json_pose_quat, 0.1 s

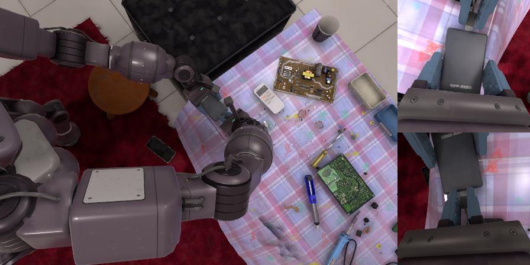R 754 -273 37, -5 58 -82, 99 10 1, 14. L 741 -191 25, 12 -71 -70, -99 -17 0, 68. Camera 563 -362 1058, 8 10 -99, 80 -59 0
{"right": {"position": [0.754, -0.273, 0.037], "rotation": [0.222, -0.636, -0.709, -0.207], "gripper": 0.014}, "left": {"position": [0.741, -0.191, 0.025], "rotation": [0.251, 0.703, -0.595, 0.297], "gripper": 0.068}}

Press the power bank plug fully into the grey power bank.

{"right": {"position": [0.753, -0.271, 0.035], "rotation": [0.257, -0.614, -0.713, -0.219], "gripper": 0.000}, "left": {"position": [0.743, -0.192, 0.024], "rotation": [0.247, 0.706, -0.594, 0.296], "gripper": 0.056}}
